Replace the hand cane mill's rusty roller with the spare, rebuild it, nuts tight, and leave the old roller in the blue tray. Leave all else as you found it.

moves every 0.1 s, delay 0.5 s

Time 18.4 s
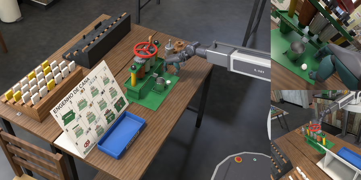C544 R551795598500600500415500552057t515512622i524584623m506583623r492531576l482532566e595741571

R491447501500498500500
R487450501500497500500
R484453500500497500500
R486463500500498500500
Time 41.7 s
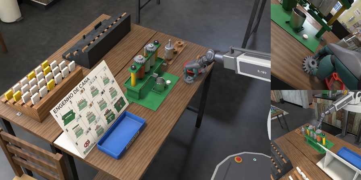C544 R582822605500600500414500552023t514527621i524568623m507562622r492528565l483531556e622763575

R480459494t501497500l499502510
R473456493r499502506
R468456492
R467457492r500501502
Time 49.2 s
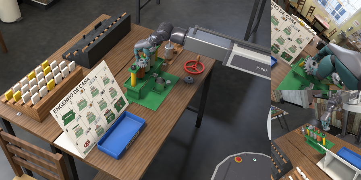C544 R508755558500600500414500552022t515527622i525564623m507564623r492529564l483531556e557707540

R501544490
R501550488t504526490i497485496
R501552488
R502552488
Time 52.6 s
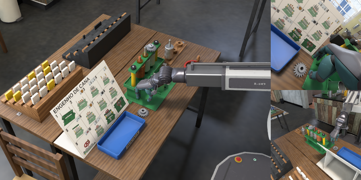C544 R510792544500600500414500551045t515518622i524577623m507577623r492530576l482532567e560741527

R502465511
R502475513
R502482519
R504484529
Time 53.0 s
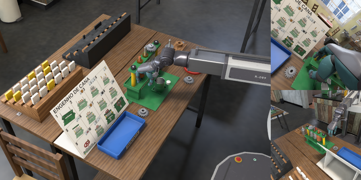C544 R511769550500600500414500551044t515518622i524577623m507577623r492531578l482533570e561722532

R506483539
R508482546
R508482549
R508483550
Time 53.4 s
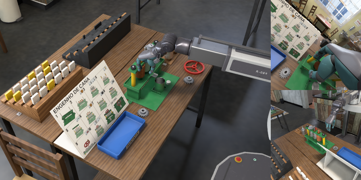C544 R512760555500600500414501551044t515518622i524577623m507577623r492531578l482533570e562712537

R508487550
R507493543
R506498534501501501500
R505503528
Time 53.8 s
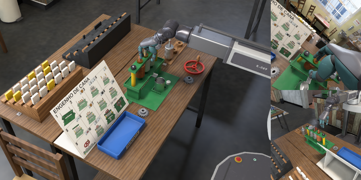C544 R516751576500600499414501551044t515518622i524577623m507577623r492531578l482533570e564705553

R504506525
R504511525
R505514527
R504514525
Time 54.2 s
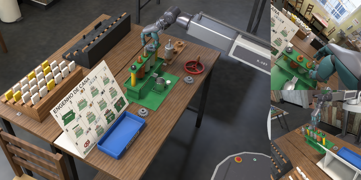C544 R519748594500600500414500551044t515518622i524577623m507577623r492531578l482533570e566702569

R503511520
R502506511
hold
hold
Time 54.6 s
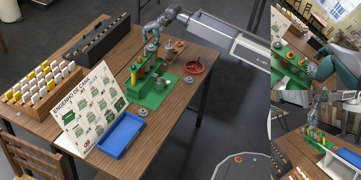C544 R521752604500600500414500552044t515518622i524577623m507577623r492531578l482533570e567705579

hold
hold
R500510501
R500519501499500499500
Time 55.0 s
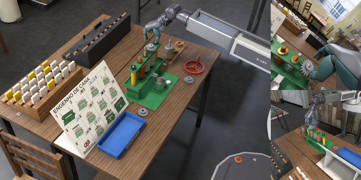C544 R522755609500600500414500552044t515518622i524577623m507577623r492531578l482533570e568708583

R500519501
R500515501500500500500
R500509500
hold
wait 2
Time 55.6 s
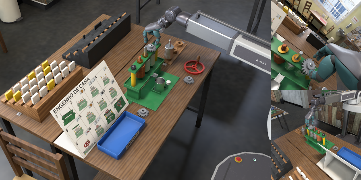C544 R522761609501600499414501552044t515518622i524577623m507577623r492531578l482533570e567713584

hold
Rt500501500i500497500m500499500
Rt500504500i500493500m500495500
Ri500493500
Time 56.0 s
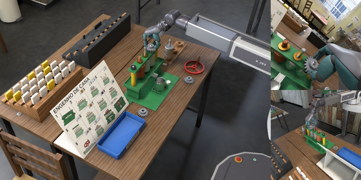C544 R522764609500600500414500552044t515518622i524577623m507577623r492531578l482533570e567715583

Rt500504500i500493499m500496500
Rt500503500i500493500m500496500
Rt500503500i500494500m500496500
Rt500504500i500501500m500496500
Rt500504500i499502499m500496500
Rt500504500m500496500
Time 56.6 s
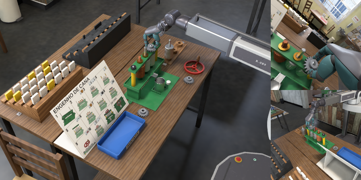C544 R522764609500600500414500552035t515522622i524570623m507573623r492531578l482533570e567715583

Rt500499500m500496500
Rt500503500i500496500m500499500
Rt501511497i500491499m499496498r500499497l501499498
Rt501516496i499490499m499494498r500499496l502499496
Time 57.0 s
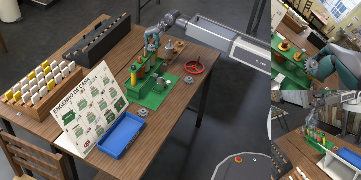C544 R522764609500600500414500552028t515525622i524569623m507567623r492531578l482533570e567715583

Rt501517494i499491498m499493497r500499496
Rt502517494i498491498m500492497r500499496l502499496
Rt502518494i499489498m500491497r500499496l501499496
Rr500499496l501499496
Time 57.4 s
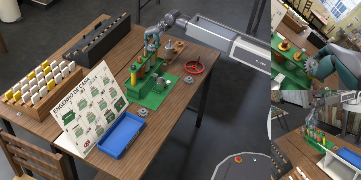C544 R522764609500600500414500552026t515526622i524568623m506566623r492531578l482532570e567715583

Rr500499496l501499496
Ri498490498r500499496l501500496
R500498501r500499496
R500491501r500499496l500500498
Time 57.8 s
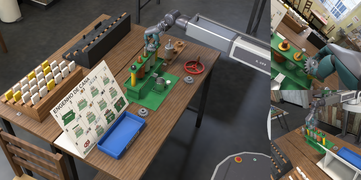C544 R522764609500600500414500552023t515528621i524566623m506566622r492529572l483531563e567715583

R500483501t501519494m500490497r500500496l500500498
R500480501t502521493i498488497m500489496
R500481501t502524491i497487496m500488495r500500497l500501499
R500487501t502525490i497486496m500487494r500500497
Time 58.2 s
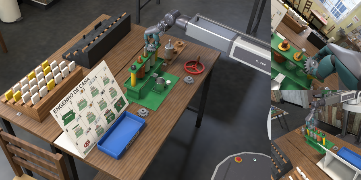C544 R522763609500600500414500552023t515528622i524566623m506566623r492528569l484530559e567715583

hold
Rm499488495r500501498
hold
hold
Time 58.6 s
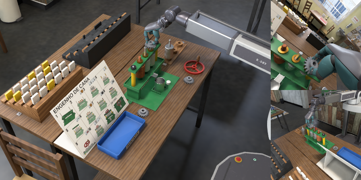C544 R521755609500600500414500552023t515528622i524566623m506565623r492528565l483531557e567708583

R510496505
R522494510
R534493516
R541495519
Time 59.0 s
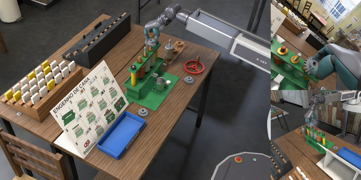C544 R521755609500600500414500552023t515528622i524565623m506565623r492529564l483531556e567707584

R543503520
R540511519
R531514515
R521515510
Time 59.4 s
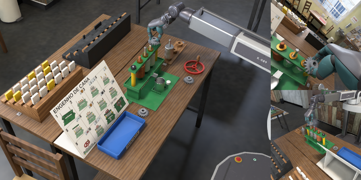C544 R533753614500600500414500552023t515528622i524565623m506565623r492529564l483531556e575706586

R512520506
R508526505
R508536505
R510545505
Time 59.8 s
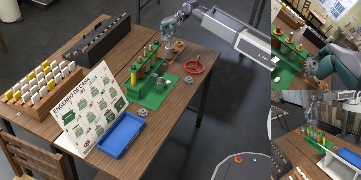C544 R547757621500600500414500552023t515528622i524565623m506565623r492529564l483531556e590709592

R511550505
R511550505
R511550505
R511550505
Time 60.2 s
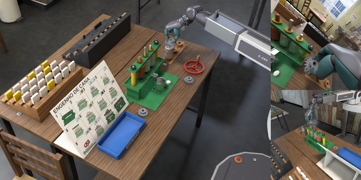C544 R553772623500600500414500552023t515528622i524566623m506565623r492529564l483531556e594720594

R512550506
R511547505
R508538504
R505528503
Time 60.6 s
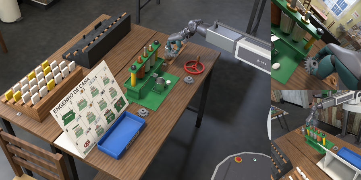C544 R557792625500600499414501551023t515528622i524565623m506565623r492529564l483531556e599739596

R503520501
R501513501
R501512500
R500510500
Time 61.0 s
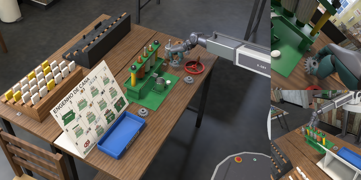C544 R561813627500600500414500551023t515528622i524565623m506565623r492529564l483531556e602756598

R500506500
hold
R500501500500500500500
hold
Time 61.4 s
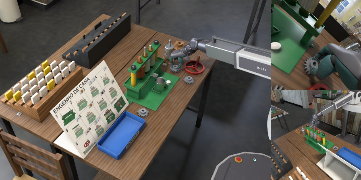C544 R562821628500600500414501552023t515528622i524565623m506565623r492529564l483531556e603763598

R500502500t502518494i498489498m500491497
Rt500506498i499496499m500497499
R500501500t500499500i500500499m500501500r500500499
Ri500501500r500500501
Rt500499500m500501500r499500500
Ri500501500r500500499
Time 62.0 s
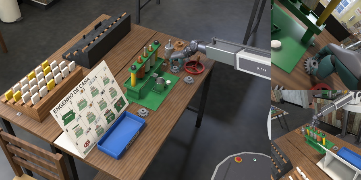C544 R562822628500600500414500552023t515528622i523566623m505566623r492529564l483531556e603764598

R499498501t500497500i500502500m500502500r500500499
R499490501t500494500i500507500m500507500r500500503l500499504
R499480500500501500500i500506500r499501507l499500505
R495467499500506500500t500497500i500504500m501504500r499501505l500499508
R491458499500511500500r499503506l500501508
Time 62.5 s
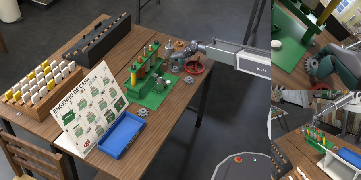C544 R562822628500600500414500552027t515526622i524568623m505568623r492529564l483531556e603764598

R487454499500515500500r500501503l500501504
R484453498500519500500r500501503l500501503
R483453498500520500500r500501503l500501502
R483453498500520500500l500501502
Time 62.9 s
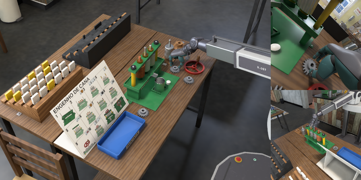C544 R562813628500600500416500555039t515521622i524574623m506574623r492529570l482531561e602757597

R483453498500521500500r500500502l500501502
R482454499500521500500r500500502l500501504
R481459499500523500500
R480466498500524500500l500500502
